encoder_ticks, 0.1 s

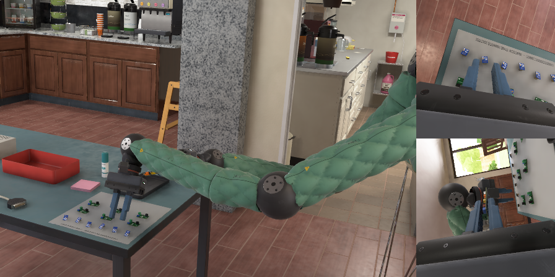R joints 26 11 -29 87 -103 23 34, 919 53 123, 67 74 1, 4 -2 -100, 11. L joints 56 16 -50 58 18 -104 -71, 992 252 43, 6 51 -86, 99 -11 0, 24. Torso joints 714. Camera 514 1445 667, 18 -94 -28, -98 -20 6
2344,2172,1717,3039,880,2315,2439,11,2684,2231,1474,2712,2252,861,1235,24,714

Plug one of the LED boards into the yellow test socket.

2345,2172,1717,3039,880,2315,2438,0,2691,2213,1495,2663,2247,840,1295,18,714
